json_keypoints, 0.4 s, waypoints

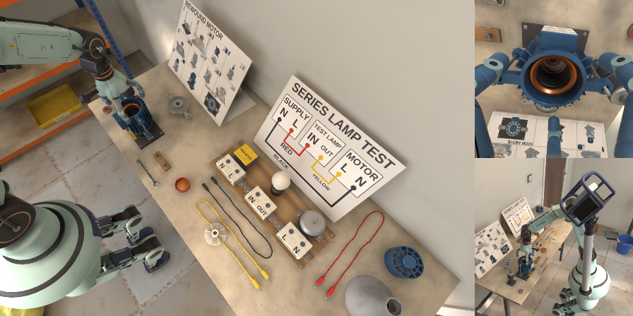R 379 182 165, 1 0 -100, 41 91 0, 116, tips 0 -65 147, 56 32 147, -59 34 146. Base. Camera 328 -475 865, 28 33 -90, 76 -65 0
{"arm": {"points": [377.8, 182.0, 284.7, 351.2, 120.1, 164.4, 406.5, 243.9, 164.9], "thumb": [0.0, -64.7, 146.5], "index": [56.0, 32.5, 146.7], "middle": [-58.9, 34.0, 146.3]}, "base": [0.0, 0.0, 0.000]}

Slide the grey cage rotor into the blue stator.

{"arm": {"points": [378.2, 182.1, 290.7, 353.5, 125.3, 170.6, 404.1, 238.6, 170.7], "thumb": [0.0, -60.7, 146.5], "index": [52.0, 30.5, 146.7], "middle": [-51.9, 30.0, 146.4]}, "base": [0.1, 0.0, 0.000]}
